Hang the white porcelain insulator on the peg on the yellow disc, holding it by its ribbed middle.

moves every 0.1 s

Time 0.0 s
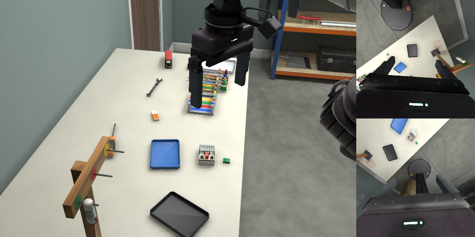C535 R559577460500600500575500566110e637517464 L519589398500600500424501435110e558526332

R502500500 L502499500500500500460
L496506497500505501460
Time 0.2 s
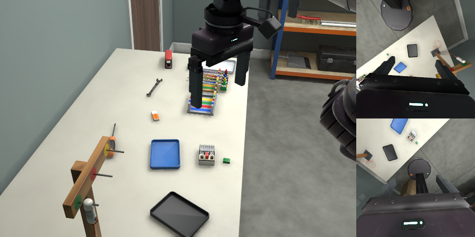C535 R559577460500600500575500566110e637517464 L519589398500600500424500435110e558526332

L487517493500513503460
L478529489500521504500
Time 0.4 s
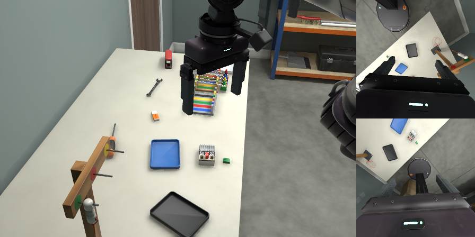C535 R560577460500600500575500566110e637517464 L515594396498600500416499445106e556528330

L471539486501527505500
L468545485501531506460
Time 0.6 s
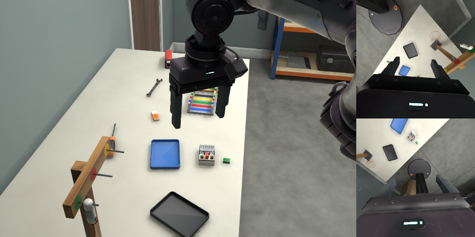C535 R559577460500600500575500566110e637517464 L507604393495600502406496465077e553531327

L468546486501532508460
R503499500 L470545486499532509469e490514491
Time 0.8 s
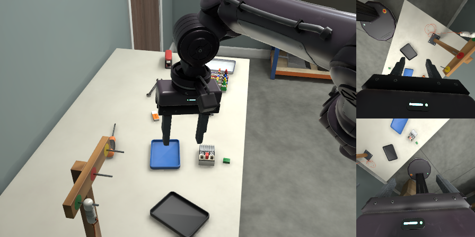C535 R559577459500600500575500566110e637517464 L500614390490599505401491489049e550536324

L471543484498532509500e488518490
L474542482497532510500e488522487
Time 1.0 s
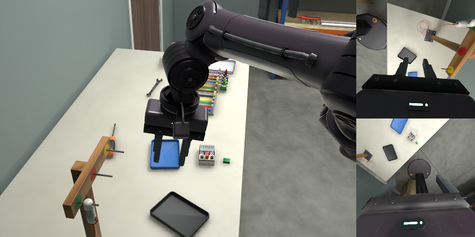C535 R560577460500600500575500566110e637517464 L493624386485599506402485513039e547539322

L476542482497532511500
L476539482497531513500
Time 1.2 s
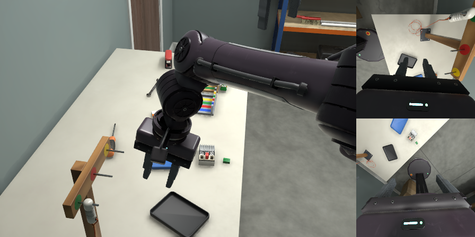C535 R559577460500600500575500566110e637517464 L487634382479597509410477537039e546543320

L474534484497530515500
L474529486497528518500
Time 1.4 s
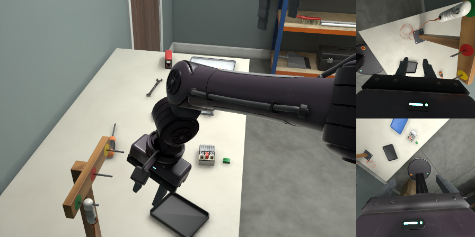C535 R559577459500600500575500566110e637517464 L481641379470595512423469556039e546545318

L476525487497527520500
L480521488496526521500
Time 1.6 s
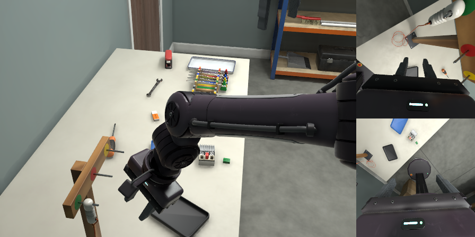C535 R559577460500600500575500566110e637517464 L476647376460590517442460571039e548546316

L482518488496525523500
L483513488495524525500
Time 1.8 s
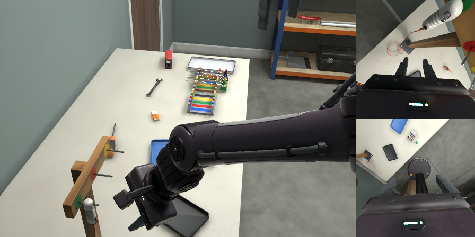C535 R560577460500600500575500566110e637517464 L472651374448582524464454581039e550547315

L485507487494522526500
L491500486493519526500
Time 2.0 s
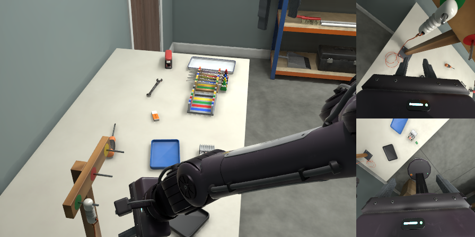C535 R559577459500600500575500566110e637517464 L469652371438573529486453587039e551548314

L497493486493518527500e502498500
L501485484491517528500e501497501
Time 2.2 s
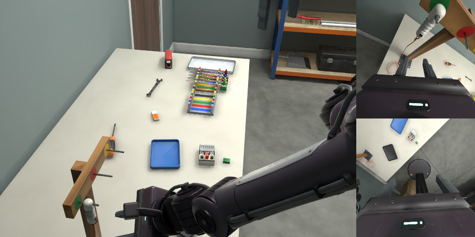C535 R559577459500600500575500566110e637517464 L468650368428561534507458590039e552547314

L502476481489514529500
L502469482487511530500
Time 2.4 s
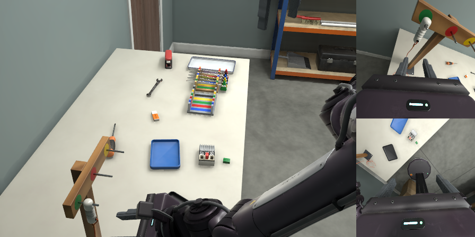C535 R560577460500600500575500566110e637517464 L468645364420547537524470592039e553547314

L502463484486510530500
L502464488488508526500
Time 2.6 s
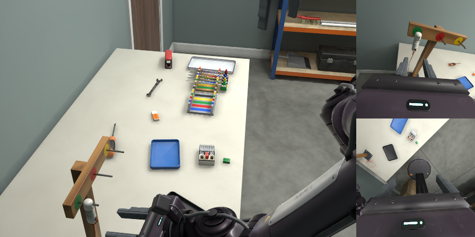C535 R560577459500600500575500566110e637517464 L469637361414533538536486592039e555547313

L502468493490505522500
L502477497493503515500
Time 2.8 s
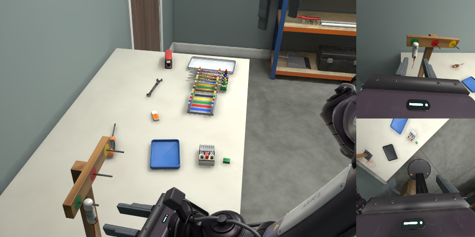C535 R560577459500600500575500566110e637517464 L469631359411523539540498592039e556548312

hold
L501497500
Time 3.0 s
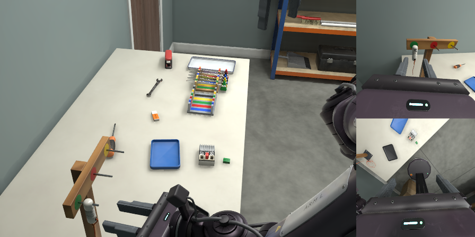C535 R559577460500600500575500566110e637517464 L469630359411521539540500592039e556548312

hold
hold
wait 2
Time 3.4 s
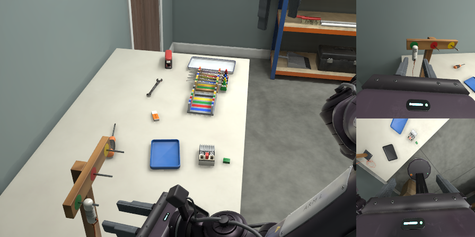C535 R559577459500600500575500566110e637517464 L469630359411521539540500592039e556548312

L504498500
hold
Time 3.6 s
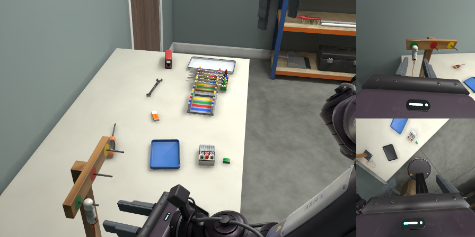C535 R559577459500600500575500566110e637517464 L469629359411521539540500592039e557548312

hold
hold
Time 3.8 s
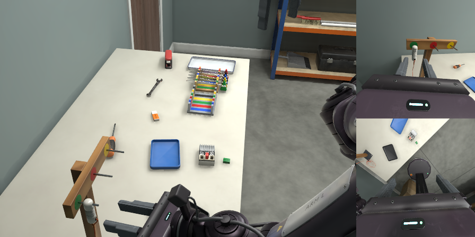C535 R560577460500600500575500566110e637517464 L469629359411521539540500592039e557548312

L488501504
L476503508
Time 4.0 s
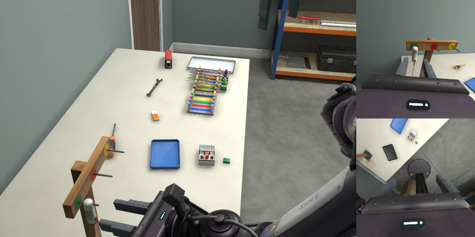C535 R560577459500600500575500566110e637517464 L466630360411521539540500592039e555548312

L474504509
L478504508
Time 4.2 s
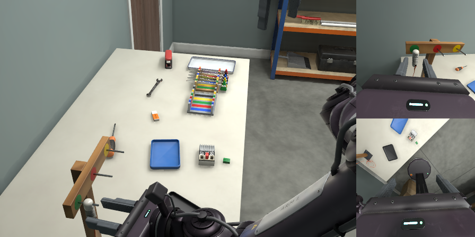C535 R559577459500600500575500566110e637517464 L459631362411521540540500592039e552551311

L486502506
L493500504
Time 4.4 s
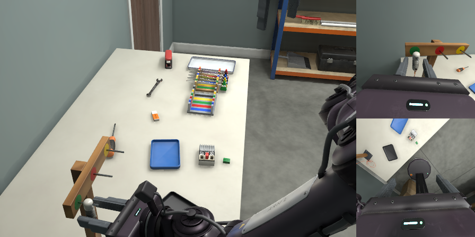C535 R559577459500600500575500566110e637517464 L456632364411521539540500592039e550553311

L498499502
L501499500500500501500
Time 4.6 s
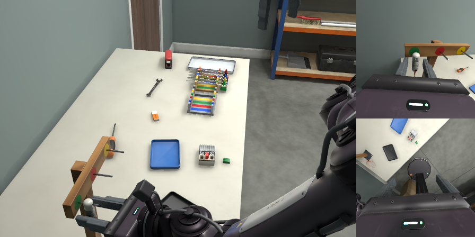C535 R560577460500600500575500566110e637517464 L456632364411521539540500592039e549554311

hold
hold
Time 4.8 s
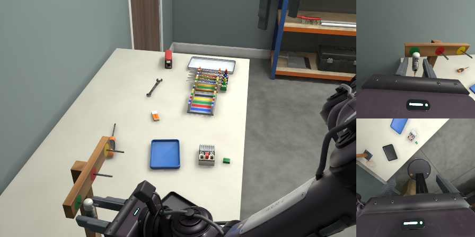C535 R560577459500600500575500566110e637517464 L456632364410521539540500592039e549554311

L501499500500500500461
hold
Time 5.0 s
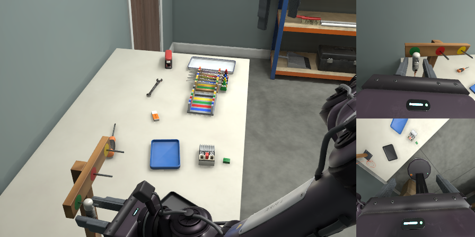C535 R559577459500600500575500566110e637517464 L456632364410521539540500592039e549554311

hold
hold
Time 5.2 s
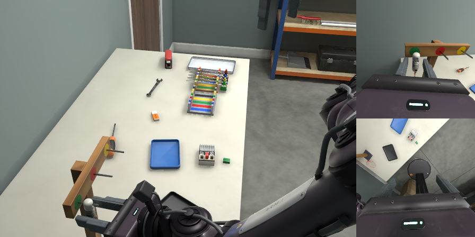C535 R559577460500600500575500566110e637517464 L456632364410521539540500592032e549554311

hold
hold
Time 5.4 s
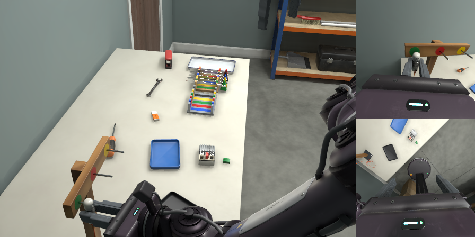C535 R560577459500600500575500566110e637517464 L456632364410521539540500592017e549554311

hold
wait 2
L503498500
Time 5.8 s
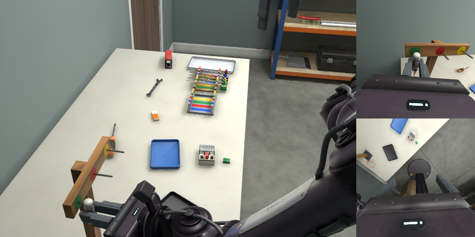C535 R559577459500600500575500566110e637517464 L456632364410521539540500592017e549554311

L505497499
L509497498e505500498
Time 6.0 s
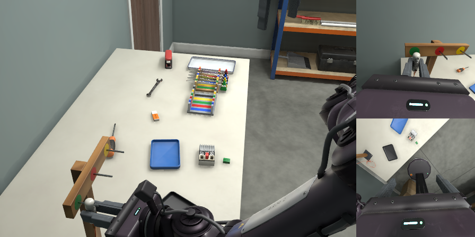C535 R559577460500600500575500566110e637517464 L457631364410521539540500592017e549553311

L513498498
L518499497
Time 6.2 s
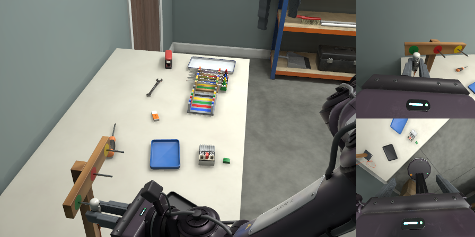C535 R559577459500600500575500566110e637517464 L460631363410521539540500592017e551553311

L521499497
L519499503
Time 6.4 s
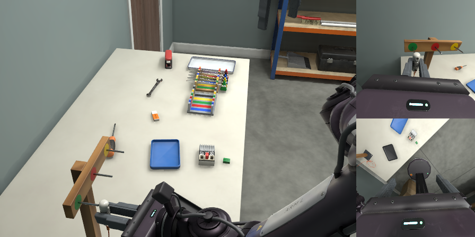C535 R560577459500600500575500566110e637517464 L464631363410521539540500592017e552552311

L516499512
L514499526
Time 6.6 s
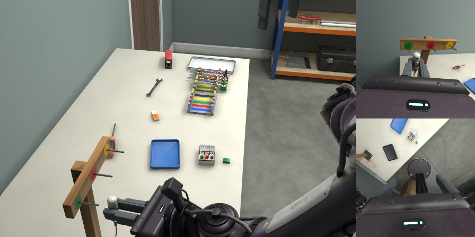C535 R560577459500600500575500566110e637517464 L467631366410521539540500592017e553552311

L513499538
L513499547
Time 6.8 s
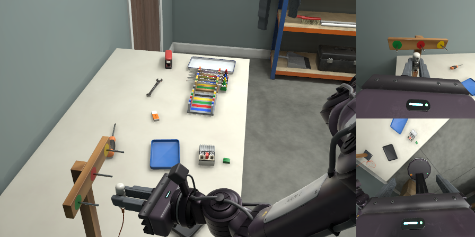C535 R559577459500600500575500566110e637517464 L470631376410521539540500592017e550554310

L512499550
L510499547
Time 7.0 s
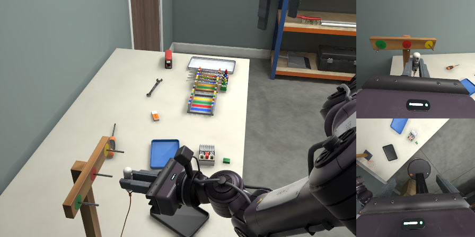C535 R559577460500600500575500566110e637517464 L472631387410521539540500592017e545559310

L507498542
L504499531
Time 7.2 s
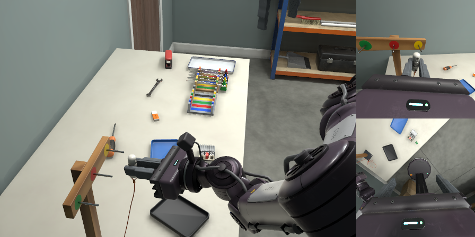C535 R559577460500600500575500566110e637517464 L473631395410521539540500592017e539565311

L501499519
L501499509
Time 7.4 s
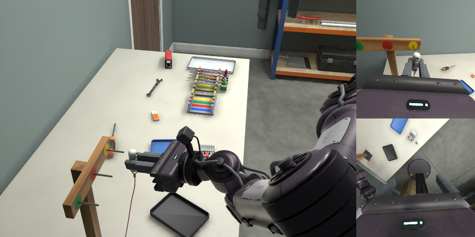C535 R559577460500600500575500566110e637517464 L473631399410521539540500592017e535569312

hold
L502498500
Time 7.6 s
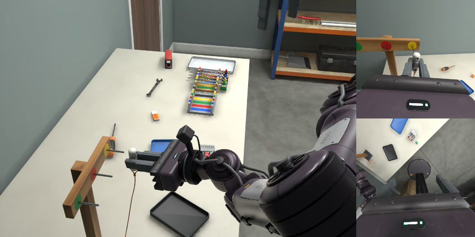C535 R559577459500600500575500566110e637517464 L473631399410521539540500592017e535570312

hold
L501499500
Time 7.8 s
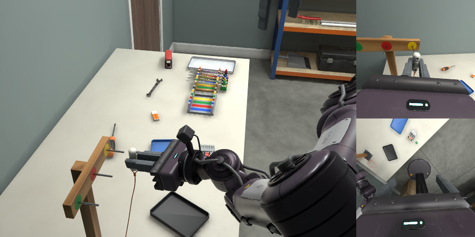C535 R560577459500600500575500566110e637517464 L473631399410521539540500592017e535569312

L499499500
L497499499
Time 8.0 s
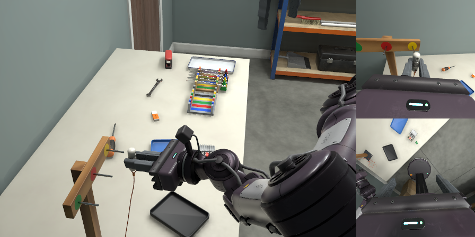C535 R559577460500600500575500566110e637517464 L472631399410521539540500592017e535569312

L496499500
L494499501
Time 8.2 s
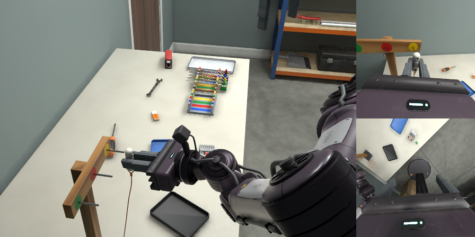C535 R559577459500600500575500566110e637517464 L470631399410521539540500592017e535569312

L492500502
L491499502
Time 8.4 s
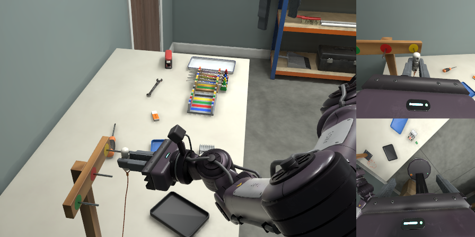C535 R559577459500600500575500566110e637517464 L468631399410521539540500592017e535569312

L490499502
L490499502e501505499
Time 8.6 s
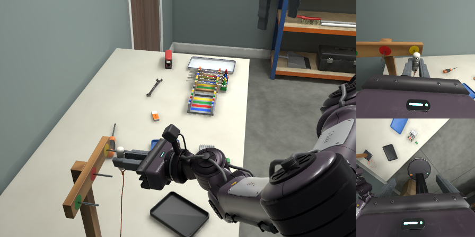C535 R559577460500600500575500566110e637517464 L465631400410521539540500592017e535570312

L492500502
L496501501
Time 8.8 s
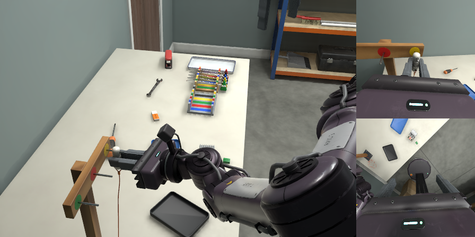C535 R559577459500600500575500566110e637517464 L463632400410521539540500592017e535571312

L499500500
hold
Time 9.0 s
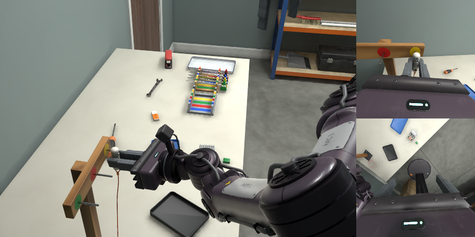C535 R559577459500600500575500566110e637517464 L463632400410521539540500592017e535571312

hold
L502499500500500500522
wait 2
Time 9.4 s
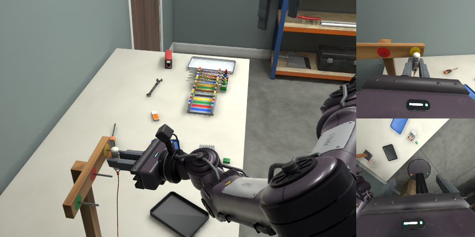C535 R559577459500600500575500566110e637517464 L463632401410521539540500592017e535571312

hold
hold
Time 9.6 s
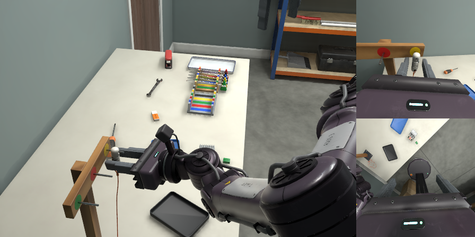C535 R559577459500600500575500566110e637517464 L463632401410521539540500592039e535571312

hold
L503499499
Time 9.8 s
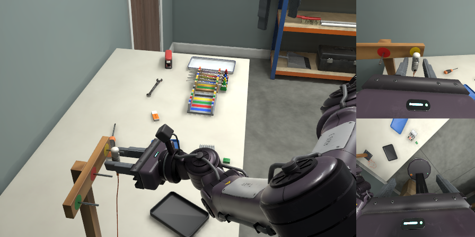C535 R559577459500600500575500566110e637517464 L463632401410521539540500592039e535571312

L508497497
L515496494
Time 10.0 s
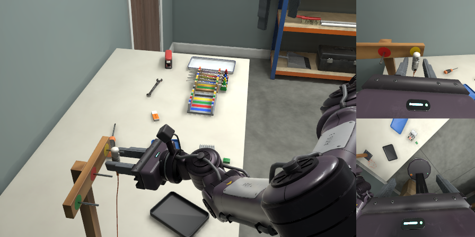C535 R559577460500600500575500566110e637517464 L464632400410521539540500592039e536570312

L520495492
L522494490
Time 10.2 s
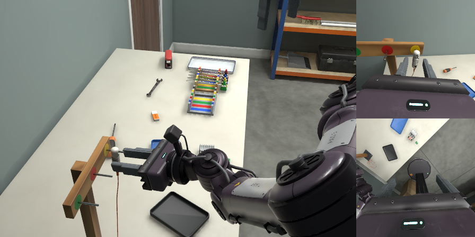C535 R559577459500600500575500566110e637517464 L468631398410521539540500592039e538568311

L520494485
L517495479e513479500
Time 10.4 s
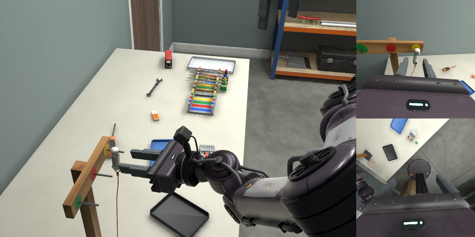C535 R560577459500600500575500566110e637517464 L472629395410521539540500592039e540565311

L512497478e500471512
L507498482e487470522
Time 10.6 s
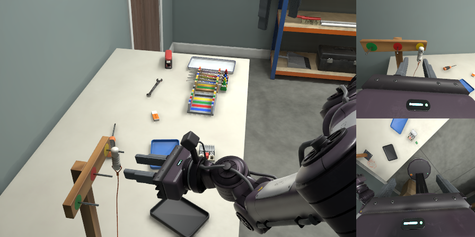C535 R560577459500600500575500566110e637517464 L475629390410521539540500592039e541558313

L505499485e484475523
L504498486e489482520
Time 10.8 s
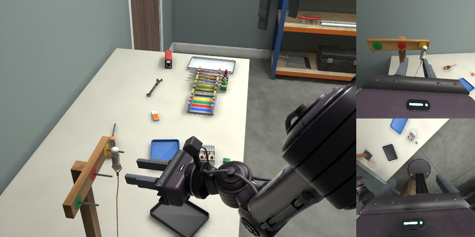C535 R559577459500600500575500566110e637517464 L476629387411521540540500591039e538552318

L504498490e494490511
L503498495e498498504
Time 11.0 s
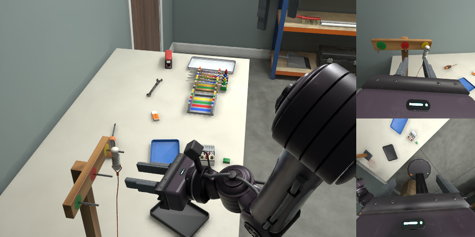C535 R559577460500600500575500566110e637517464 L476628384411521540540500591039e537550321

hold
hold
